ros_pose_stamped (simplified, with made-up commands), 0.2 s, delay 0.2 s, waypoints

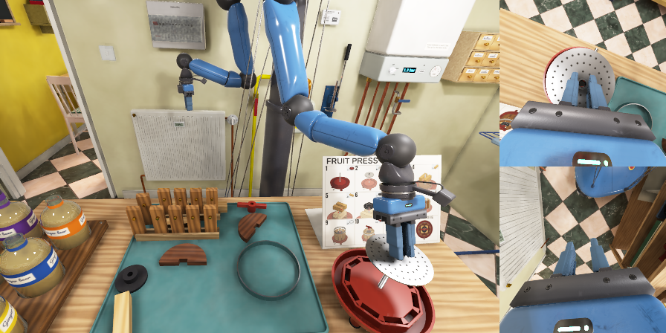R 284 -267 216, 0 0 -100, 0 100 0, 30. L 44 805 200, 8 50 -86, 98 -17 0, 20. Base. Camera 508 967 617, -37 -76 -53, -91 41 5
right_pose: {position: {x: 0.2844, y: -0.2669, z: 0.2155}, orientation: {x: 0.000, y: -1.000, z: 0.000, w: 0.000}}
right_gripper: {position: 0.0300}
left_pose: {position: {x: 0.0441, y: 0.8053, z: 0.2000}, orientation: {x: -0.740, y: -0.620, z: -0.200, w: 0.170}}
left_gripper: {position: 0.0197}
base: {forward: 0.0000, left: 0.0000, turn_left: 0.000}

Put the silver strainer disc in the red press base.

right_pose: {position: {x: 0.2845, y: -0.2673, z: 0.2154}, orientation: {x: 0.000, y: -1.000, z: 0.000, w: 0.000}}
left_pose: {position: {x: 0.0435, y: 0.8050, z: 0.1856}, orientation: {x: -0.741, y: -0.620, z: -0.199, w: 0.163}}
left_gripper: {position: 0.0000}
base: {forward: -0.0002, left: 0.0002, turn_left: 0.000}
